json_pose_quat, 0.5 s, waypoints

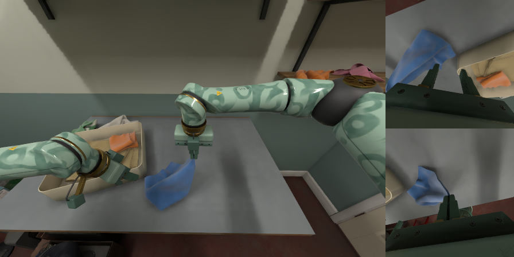R 441 -4 194, 1 -1 -100, -4 -100 1, 3. L 390 220 157, 34 -19 -92, 46 89 -1, 50. Base. Head 0 40. Camera 154 1 557, 77 0 -64, 0 -100 0
{"right": {"position": [0.441, -0.004, 0.194], "rotation": [0.004, 1.000, -0.022, 0.005], "gripper": 0.003}, "left": {"position": [0.390, 0.220, 0.157], "rotation": [0.194, 0.231, 0.952, -0.054], "gripper": 0.050}, "base": [0.000, 0.000, 0.000], "head": [0.001, 0.698]}

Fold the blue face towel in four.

{"right": {"position": [0.464, -0.053, 0.282], "rotation": [0.001, 0.986, -0.167, 0.009], "gripper": 0.000}, "left": {"position": [0.392, 0.167, 0.154], "rotation": [0.276, 0.300, 0.908, -0.100]}}
